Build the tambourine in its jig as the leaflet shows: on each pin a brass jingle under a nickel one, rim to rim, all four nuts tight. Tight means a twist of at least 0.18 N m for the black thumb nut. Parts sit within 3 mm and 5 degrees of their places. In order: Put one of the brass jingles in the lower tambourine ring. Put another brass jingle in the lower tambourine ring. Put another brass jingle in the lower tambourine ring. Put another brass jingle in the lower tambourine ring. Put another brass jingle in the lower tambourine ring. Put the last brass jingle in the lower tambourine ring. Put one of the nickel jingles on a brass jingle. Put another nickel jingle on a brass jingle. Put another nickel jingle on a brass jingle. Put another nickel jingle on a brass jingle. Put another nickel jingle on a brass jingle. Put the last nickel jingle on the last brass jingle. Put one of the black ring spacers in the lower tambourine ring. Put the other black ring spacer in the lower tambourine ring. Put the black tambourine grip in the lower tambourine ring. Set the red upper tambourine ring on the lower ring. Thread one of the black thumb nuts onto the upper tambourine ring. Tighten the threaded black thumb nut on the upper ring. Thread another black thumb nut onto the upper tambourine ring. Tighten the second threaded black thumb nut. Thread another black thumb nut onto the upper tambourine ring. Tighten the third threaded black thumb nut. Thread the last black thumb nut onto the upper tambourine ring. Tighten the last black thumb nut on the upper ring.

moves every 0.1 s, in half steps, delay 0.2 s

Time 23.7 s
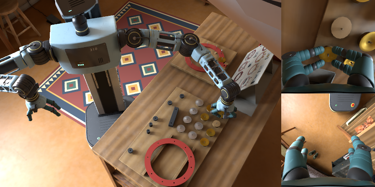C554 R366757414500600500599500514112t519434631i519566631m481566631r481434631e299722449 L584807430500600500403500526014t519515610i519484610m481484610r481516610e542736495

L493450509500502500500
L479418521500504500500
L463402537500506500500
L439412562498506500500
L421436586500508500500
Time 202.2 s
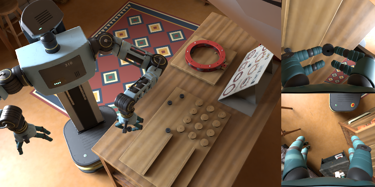C554 R362757381500600500590500544112t519434631i519566631m481566631r481434631e291722391 L464786411501600500401501515021t519518609i519481609m481485607r481515607e501749478

Li500504498 B468507516
B485504508
Lr500501500 B499506505
Lt500498499i500503499m500499501 B509516508
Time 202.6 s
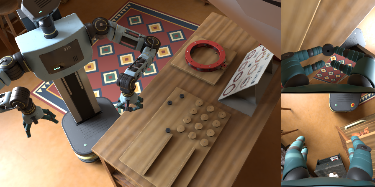C554 R366757400500600500587500550112t519434631i519566631m481566631r481434631e295722403 L465786436500600499400500508021t519518609i519481609m481485607r481514607e496749506

Lr500501501 B515530514
B520543520
B523552524
B525556526
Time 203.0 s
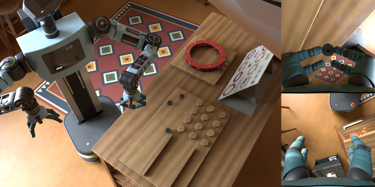C554 R373757399501600500585499552112t519434631i519566631m481566631r481434631e304722402 L472786439501600500400501505021t519518609i519481609m481484608r481515607e503749511

B524554525
B522548522
B517538517
B510524512
